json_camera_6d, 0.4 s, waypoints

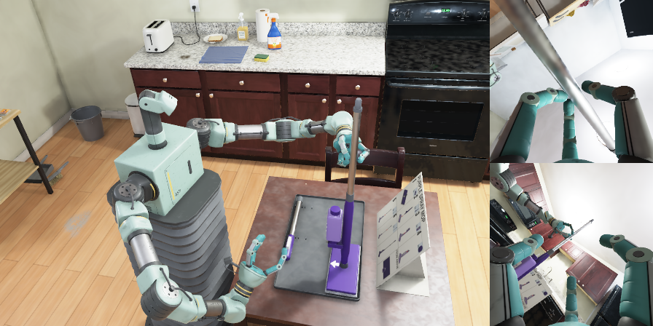R 77 262 1391, 48 -87 7, 32 10 -94, 96, tips 0 -56 146, 48 28 146, -48 28 147. L 350 -9 1403, -6 58 -81, 99 -4 -10, 23, tips 0 27 145, 5 -13 141, -13 -13 143. Base. Camera 2166, -8 -80 -59
{"right": {"position": [0.077, 0.262, 1.391], "rotation": [-0.814, -0.477, -0.331, 0.323, 0.102, -0.941], "gripper": 0.096, "thumb": [0.000, -0.056, 0.146], "index": [0.048, 0.028, 0.146], "middle": [-0.048, 0.028, 0.147]}, "left": {"position": [0.350, -0.009, 1.403], "rotation": [0.089, 0.813, 0.575, 0.994, -0.038, -0.101], "gripper": 0.023, "thumb": [0.000, 0.027, 0.145], "index": [0.005, -0.013, 0.141], "middle": [-0.013, -0.013, 0.143]}, "base": [0.000, 0.000, 0.000]}

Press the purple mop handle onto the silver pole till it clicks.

{"right": {"position": [0.075, 0.262, 1.391], "rotation": [-0.815, -0.476, -0.330, 0.323, 0.101, -0.941], "gripper": 0.096, "thumb": [0.000, -0.056, 0.146], "index": [0.048, 0.028, 0.146], "middle": [-0.048, 0.028, 0.147]}, "left": {"position": [0.348, -0.035, 1.438], "rotation": [0.085, 0.797, 0.598, 0.994, -0.029, -0.103], "gripper": 0.046, "thumb": [0.000, 0.030, 0.147], "index": [0.026, -0.015, 0.146], "middle": [-0.027, -0.015, 0.146]}, "base": [0.000, 0.000, 0.000]}
